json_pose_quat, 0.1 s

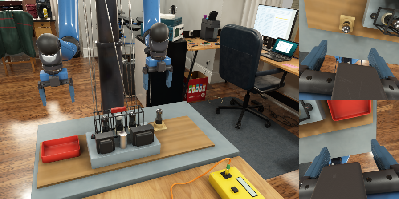R 535 -323 200, 0 0 -100, 0 -100 0, 94. L 566 80 227, 0 0 -100, 0 -100 0, 94. Base. Camera 1415 -260 634, -83 30 -46, 33 94 2
{"right": {"position": [0.535, -0.323, 0.200], "rotation": [0.001, -1.000, 0.000, 0.000], "gripper": 0.094}, "left": {"position": [0.566, 0.080, 0.227], "rotation": [0.001, -1.000, 0.000, 0.000], "gripper": 0.094}, "base": [0.000, 0.000, 0.000]}

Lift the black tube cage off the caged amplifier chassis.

{"right": {"position": [0.536, -0.321, 0.200], "rotation": [0.000, -1.000, 0.000, 0.000]}, "left": {"position": [0.566, 0.083, 0.226], "rotation": [0.000, -1.000, 0.000, 0.000]}, "base": [0.013, -0.042, 0.047]}
